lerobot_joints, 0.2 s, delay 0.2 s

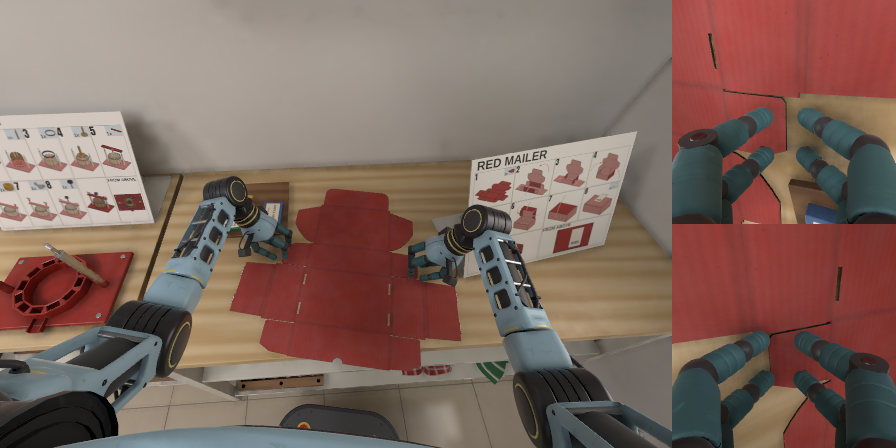R joints 19 10 -11 76 35 -89 -79, 489 -161 25, 1 38 -92, 5 92 38, 18, tips 19 -19 132, 19 16 131, -19 16 131, -19 -16 131. L joints 25 11 -7 65 36 -90 -92, 510 195 22, -2 -39 -92, 5 92 -39, 18, tips 19 18 131, 19 -16 131, -19 -16 131, -19 19 131. Torso joints 798. Base. Head 6 54. Camera 122 7 689, 59 6 -81, 10 -99 0
{"right_j1.pos": 19.0, "right_j2.pos": 10.3, "right_j3.pos": -10.7, "right_j4.pos": 75.7, "right_j5.pos": 35.4, "right_j6.pos": -89.2, "right_j7.pos": -78.7, "right_grip.pos": 17, "right_thumb_x.pos": 18.8, "right_thumb_y.pos": -18.8, "right_thumb_z.pos": 131.8, "right_index_x.pos": 18.6, "right_index_y.pos": 15.8, "right_index_z.pos": 131.1, "right_middle_x.pos": -18.6, "right_middle_y.pos": 15.8, "right_middle_z.pos": 131.1, "right_ring_x.pos": -18.6, "right_ring_y.pos": -16.4, "right_ring_z.pos": 131.4, "left_j1.pos": 25.4, "left_j2.pos": 10.7, "left_j3.pos": -7.0, "left_j4.pos": 64.8, "left_j5.pos": 35.7, "left_j6.pos": -89.9, "left_j7.pos": -91.8, "left_grip.pos": 16, "left_thumb_x.pos": 18.6, "left_thumb_y.pos": 18.1, "left_thumb_z.pos": 131.4, "left_index_x.pos": 18.6, "left_index_y.pos": -16.2, "left_index_z.pos": 131.2, "left_middle_x.pos": -18.6, "left_middle_y.pos": -16.2, "left_middle_z.pos": 131.2, "left_ring_x.pos": -18.6, "left_ring_y.pos": 18.5, "left_ring_z.pos": 131.4, "t1.pos": 798.2, "forward.pos": 0.0, "left.pos": 0.0, "turn_left.pos": 0.0, "pan.pos": 5.8, "tilt.pos": 53.9}

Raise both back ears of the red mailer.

{"right_j1.pos": 19.9, "right_j2.pos": 11.0, "right_j3.pos": -10.3, "right_j4.pos": 75.9, "right_j5.pos": 36.6, "right_j6.pos": -90.1, "right_j7.pos": -80.2, "right_grip.pos": 23, "right_thumb_x.pos": 17.3, "right_thumb_y.pos": -26.2, "right_thumb_z.pos": 133.8, "right_index_x.pos": 18.6, "right_index_y.pos": 15.8, "right_index_z.pos": 131.1, "right_middle_x.pos": -18.6, "right_middle_y.pos": 15.8, "right_middle_z.pos": 131.1, "right_ring_x.pos": -18.6, "right_ring_y.pos": -16.7, "right_ring_z.pos": 131.0, "left_j1.pos": 24.0, "left_j2.pos": 10.6, "left_j3.pos": -6.8, "left_j4.pos": 69.3, "left_j5.pos": 35.4, "left_j6.pos": -91.8, "left_j7.pos": -88.7, "left_grip.pos": 16, "left_thumb_x.pos": 18.5, "left_thumb_y.pos": 17.8, "left_thumb_z.pos": 131.7, "left_index_x.pos": 18.6, "left_index_y.pos": -15.6, "left_index_z.pos": 130.8, "left_middle_x.pos": -18.6, "left_middle_y.pos": -15.6, "left_middle_z.pos": 130.8, "left_ring_x.pos": -18.6, "left_ring_y.pos": 16.6, "left_ring_z.pos": 131.5, "t1.pos": 798.0, "forward.pos": 0.1, "left.pos": 0.1, "turn_left.pos": 0.0, "pan.pos": 5.8, "tilt.pos": 53.9}
